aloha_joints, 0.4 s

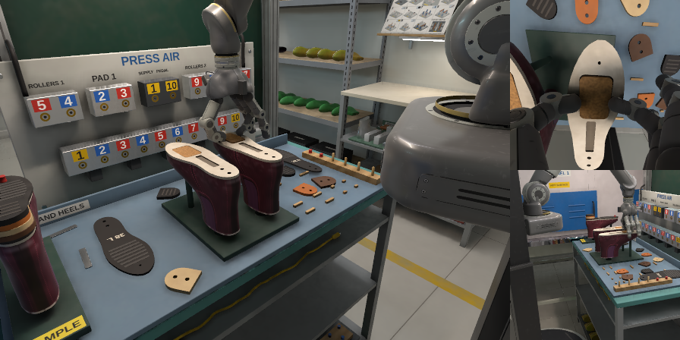R joints 10 34 -3 106 -9 46 82, 576 -117 196, 0 0 -100, -33 -94 0, 36, tips 0 -31 158, 30 95 176, 0 28 159, -30 94 176. Torso joints 849. Base. Camera 108 547 479, 47 -78 -42, -86 -51 -2
[0.180, 0.601, -0.053, 1.857, -0.163, 0.801, 1.437, 0.23, 0.000, -0.031, 0.158, 0.030, 0.095, 0.176, 0.000, 0.028, 0.159, -0.030, 0.094, 0.176, 0.849, 0.000, 0.000, 0.000]

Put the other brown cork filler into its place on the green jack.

[0.180, 0.601, -0.053, 1.857, -0.163, 0.801, 1.437, 0.27, 0.000, -0.034, 0.158, 0.030, 0.095, 0.176, 0.000, 0.032, 0.160, -0.030, 0.094, 0.176, 0.849, 0.000, 0.000, 0.000]
